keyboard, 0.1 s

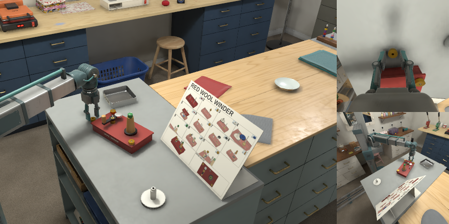R -326 956 1370, 0 100 0, 71 0 71, 36. Base. Camera 986, 2 56 83, 100 -4 0

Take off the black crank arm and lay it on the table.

> d5 r13 s4 e4 z5
